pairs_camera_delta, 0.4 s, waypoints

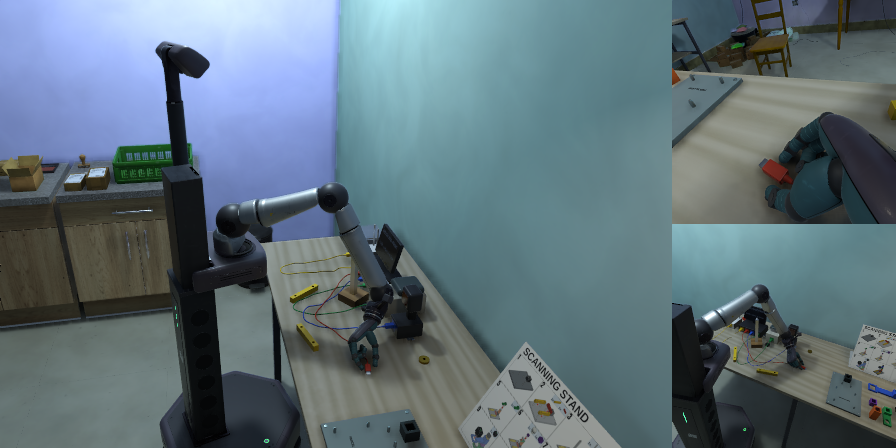R 97 425 1633, 24 92 -31, -93 13 -33, 16, tips 15 25 125, 15 69 126, 6 43 74, -10 40 66, -21 39 59. Base. Camera 1096, 2 -90 -43

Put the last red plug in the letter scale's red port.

position x=-1 y=+1 z=+0 grip=-8 thumb thumb_x=-1 thumb_y=+5 thumb_z=+0 index index_x=+0 index_y=-6 index_z=+0 middle middle_x=+0 middle_y=+0 middle_z=+0 ring ring_x=+0 ring_y=+0 ring_z=+0 little little_x=+0 little_y=+0 little_z=+0 | base forward=+0 left=+0 turn_left=+0.0
